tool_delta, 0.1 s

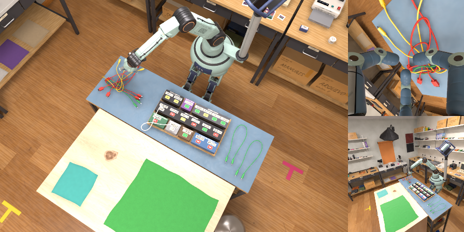R -273 1504 963, -31 88 35, -11 34 -94, 24, tips 0 -20 132, 17 10 133, -17 10 133. Base. Camera 1626, 2 92 38, 100 -2 0

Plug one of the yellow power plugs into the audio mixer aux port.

R473477538513511492499i500500500m500500500 B500500500
